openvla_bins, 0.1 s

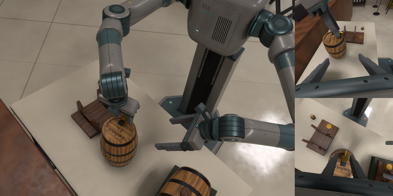R -87 73 1046, 4 42 91, 88 41 -23, 44. L 68 128 1019, -68 15 71, 46 -67 58, 112. Base. Camera 1101, 8 -62 -78

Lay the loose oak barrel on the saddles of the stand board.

128 126 126 128 128 128 88 128 128 128 128 128 128 222 128 128 128
